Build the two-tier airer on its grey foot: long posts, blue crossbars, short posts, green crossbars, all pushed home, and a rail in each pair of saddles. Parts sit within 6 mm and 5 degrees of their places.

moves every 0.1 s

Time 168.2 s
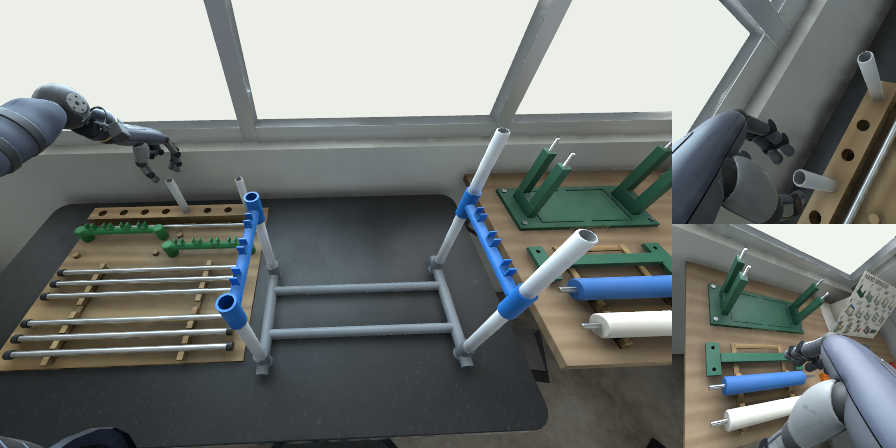C548 R618568302500600500556500583096t515488623i521606624m504606625r487607622l472604602e639552216 L395609387496600496454495412037t515480624i524427626m506427626r490460566l478461559e379556290 E506549

L500509500t500496499i500502499m500502499
L500518500t500492498i500504499m500504498r500499498l500499498
L500526500t500499500i500501500m500501500r500499500l501500500
L500532500t500496500i500503500m500503500r500500499l501500500
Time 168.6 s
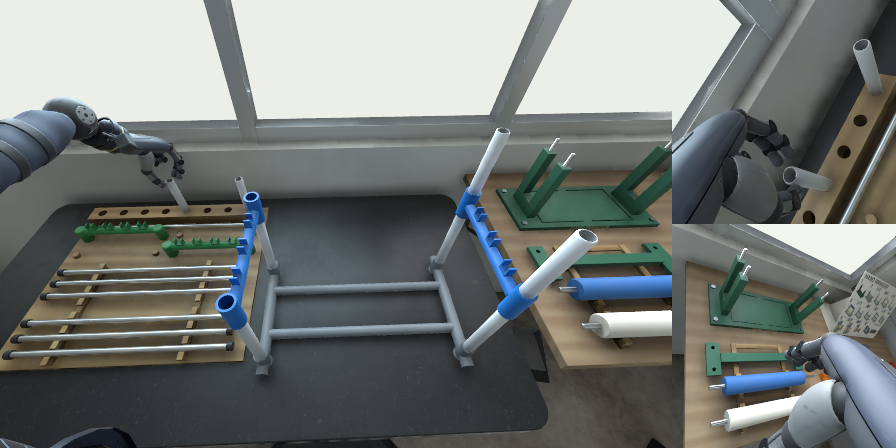C548 R618568302500600500556500583096t515488623i521606624m504606625r487607622l472604602e639552216 L395617387496600496454495411027t515473623i524431625m506431624r490459565l479461558e380559290 E506549

L500535499t500494499i499504499m500504499r500500497l500500498
L500535499t500500501i499500500m501500500r500500501l500500501
L500531500t500503501i500499501e505509504
L500525500m500498501r500500502l500500502
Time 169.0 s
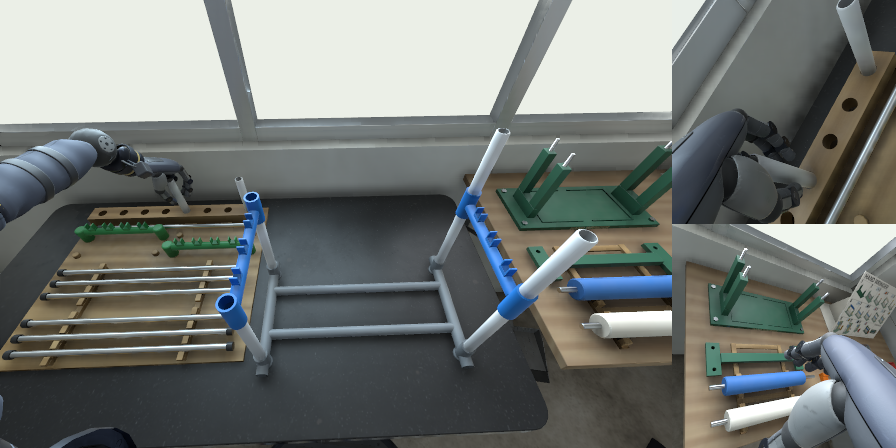C548 R618568302500600500556500583096t515488623i521606624m504606625r487607622l472604602e639552216 L395632386496600496454495412025t515472624i523432625m507432625r490460565l479461559e382564291 E506549

L500517500r500500501
L500512500
L500505500
hold
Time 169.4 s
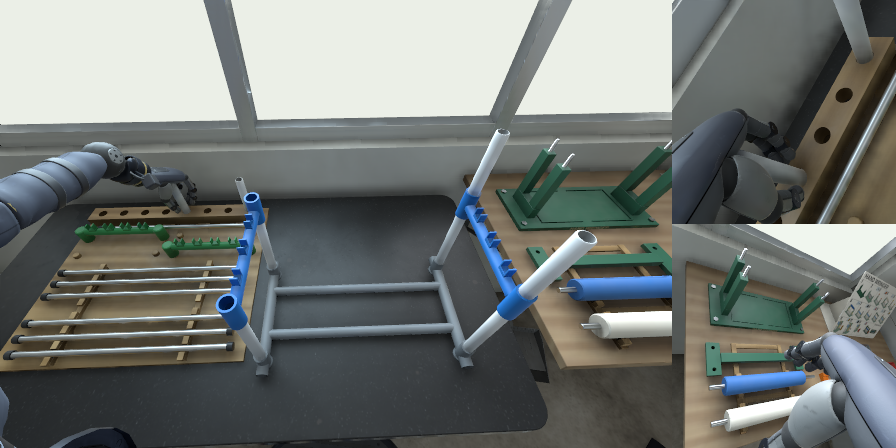C548 R618568302500600500556500583096t515488623i521606624m504606625r487607622l472604602e639552216 L395638386496600496454495412027t515474625i523432626m506432625r490460566l479461560e383567292 E506549

hold
hold
Lt500494500i500506500m500508500
Lm500509501
Lt500494500i500506500m500505500
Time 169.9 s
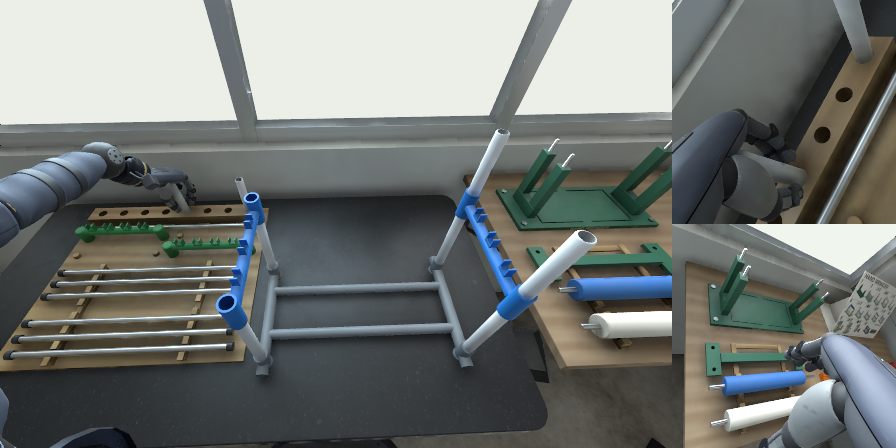C548 R618568302500600500556500583096t515488623i521606624m504606625r487607622l472604602e639552216 L395637386496600496454495412019t515471625i524436626m506437625r490460566l479461560e383567292 E506549

Lt500495500i500505500m500504500
Lt500496499i500502499m500502499
Lt500493497i500503498m500504498r500500497l500500498
Lt500490496i499503498m500505497l501500497
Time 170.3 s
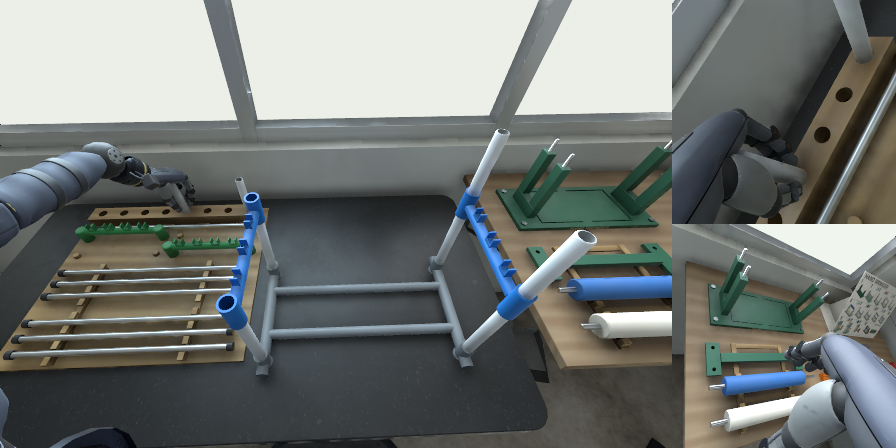C548 R618568302500600500556500583096t515488623i521606624m504606625r487607622l472604602e639552216 L395637386496600496454495411014t515469625i524440625m506439626r490460566l479461560e383567292 E506549

Lt500491497
L500495500t500490497i499504499m500506498r500500497l501499497
L500487500
L501475500r500500497l500500498
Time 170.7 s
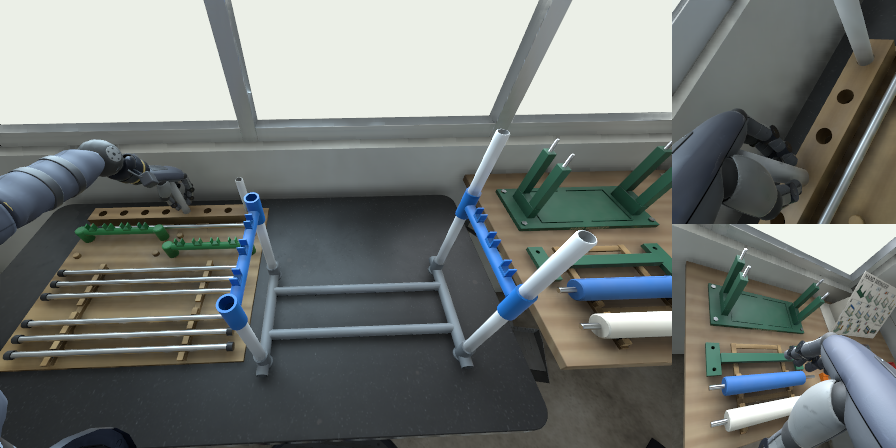C548 R618568302500600500556500583096t515488623i521606624m504606625r487607622l472604602e639552216 L395635386496600496454495411013t516468624i523441625m506440625r491460562l479460555e382566292 E506549

L501464500t500490498r500500497l500500498
L506456496500502500500
L515451489500506500500r499499497l500499498
L523449483500508500500e489480488
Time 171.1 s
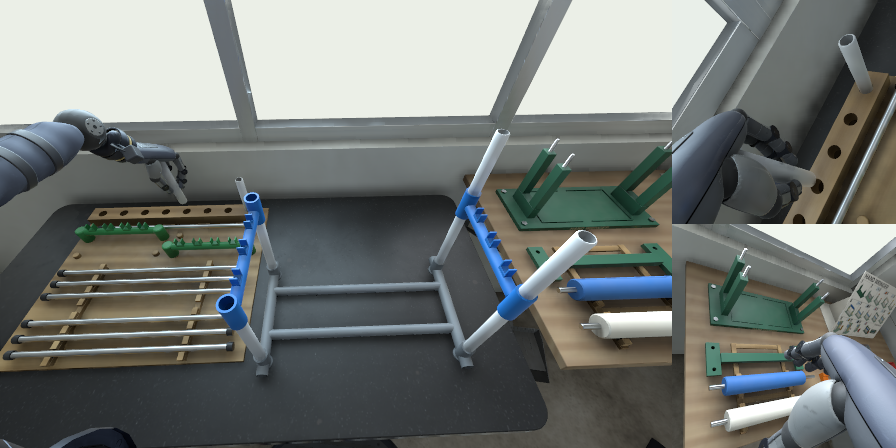C548 R618568302500600500556500583096t515488623i521606624m504606625r487607622l472604602e639552216 L399617384496600497450495413013t516468624i523441625m506439625r490460559l479460553e379559288 E506549

L528449480500508500500e490481488
L531450479500508500500r500499499l500499498e493484489
L533451478499509500500e496485493
L534452477499509500500e498486496
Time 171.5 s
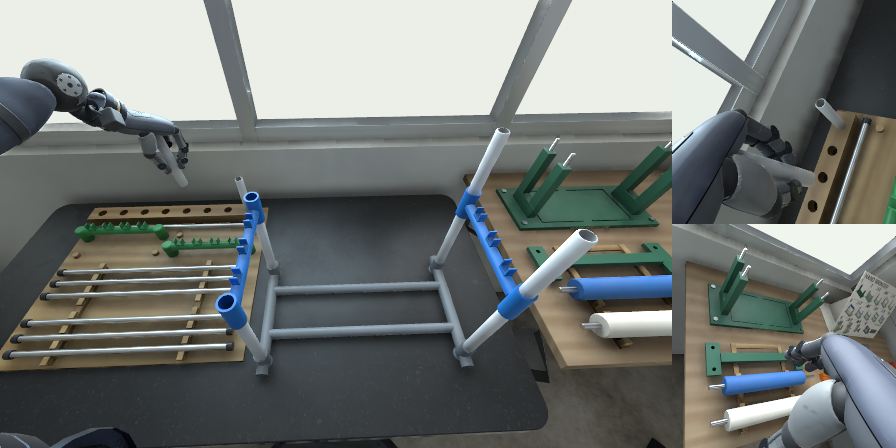C548 R618568302500600500556500583096t515488623i521606624m504606625r487607622l472604602e639552216 L412594375495600498440495420013t516468624i523441625m506439625r490458557l478458551e375551283 E506549

L535454476499509499500i500503500r500499499e499487497
L537456475499508499500
L539459474500508500500
L541464472500509500500
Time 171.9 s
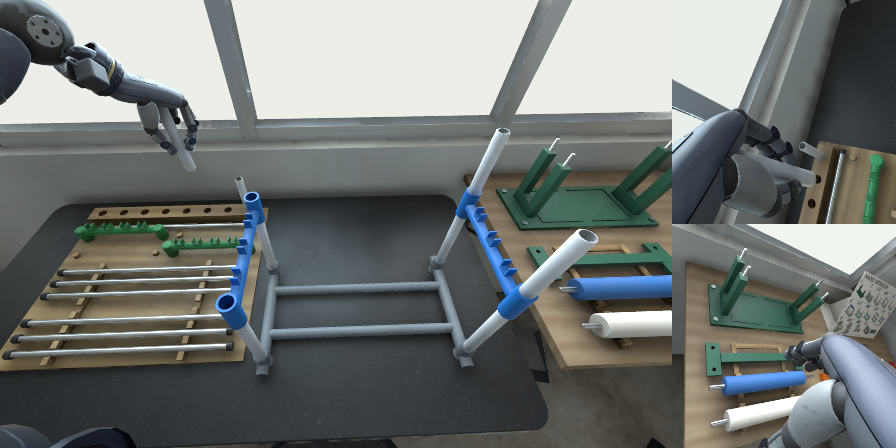C548 R618568302500600500556500583096t515488623i521606624m504606625r487607622l472604602e639552216 L428575364495600498430495429013t516468624i524441625m506439625r490458556l478458551e375546283 E506549

L544468470499509499500
L546474469499508499500
L546480468499508500500e507489508
L544487469500508500500e508487508
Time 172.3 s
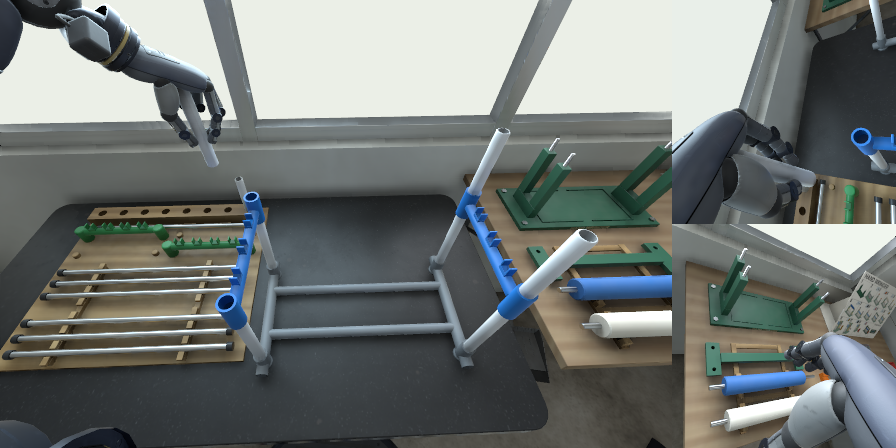C548 R618568302500600500556500583096t515488623i521606624m504606625r487607622l472604602e639552216 L445564353495600499423495437013t516468624i524441625m506439625r490458556l478458551e378541286 E506549

L540493472500507500500
L533501478499506499500
L523511485499504499500
L512516491500503500500
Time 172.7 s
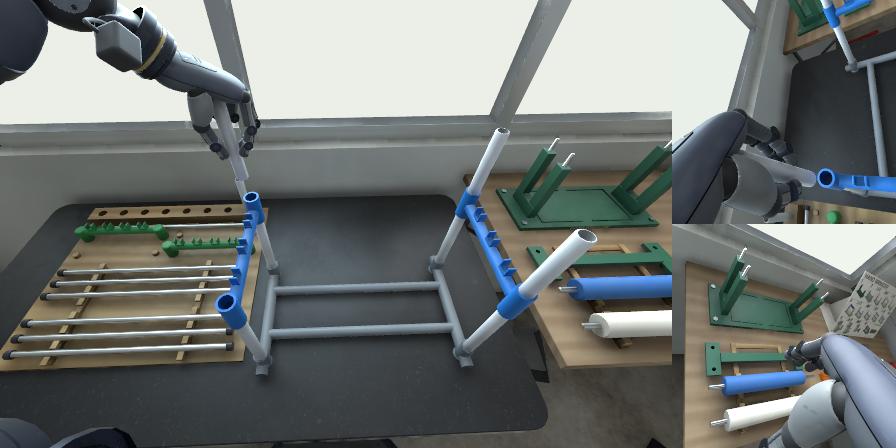C548 R618568302500600500556500583096t515488623i521606624m504606625r487607622l472604602e639552216 L462564341494600499416495445013t516468624i524441625m506439625r490458556l478458551e380539289 E506549

L504516496
L500512499
hold
hold
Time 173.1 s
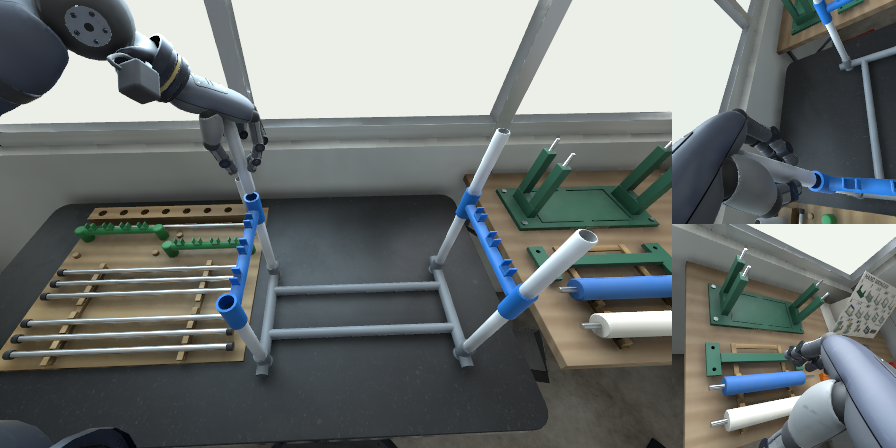C548 R618568302500600500556500583096t515488623i521606624m504606625r487607622l472604602e639552216 L463569340494600499416495446013t516468624i524441625m506439625r490458556l478458551e380541289 E506549

hold
L500502500499500500500
L499505500
L499506500
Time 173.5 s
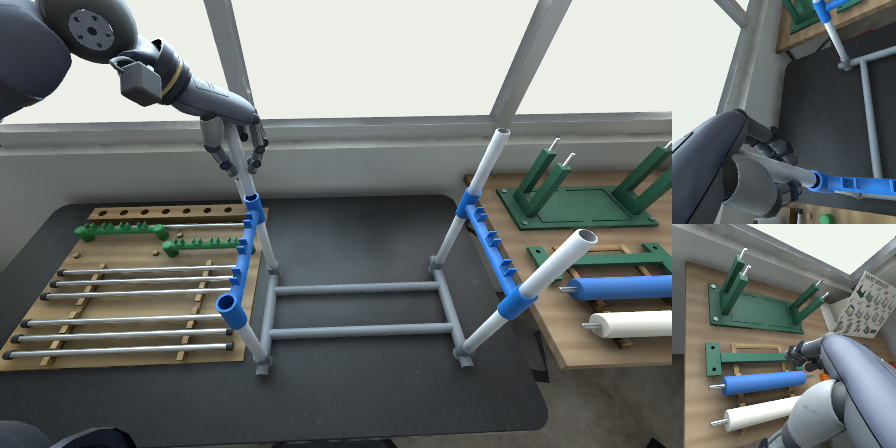C548 R618568302500600500556500583096t515488623i521606624m504606625r487607622l472604602e639552216 L463570340494600498416494447013t516468624i524441625m506439625r490458556l478458551e380541289 E506549

L500506500
L500506500
L500506500
L500508500
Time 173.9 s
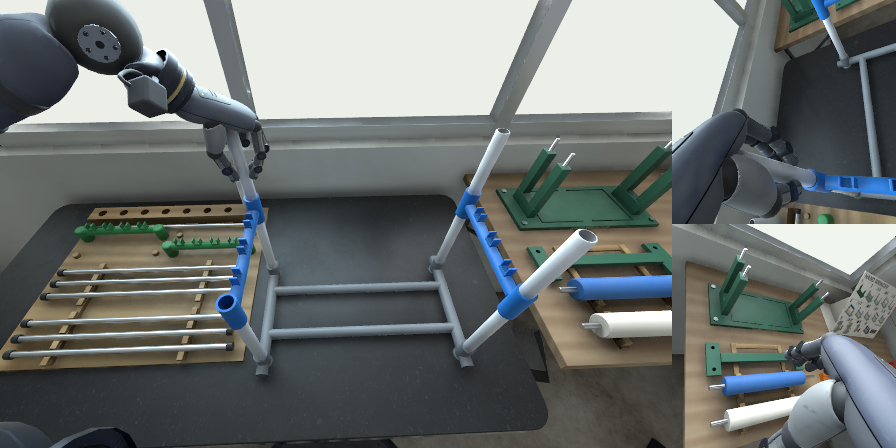C548 R618568302500600500556500583096t515488623i521606624m504606625r487607622l472604602e639552216 L463573340494600498416494447013t516468624i524441625m506439625r490458556l478458551e379542288 E506549

L500509500
hold
L500502499
L500500499
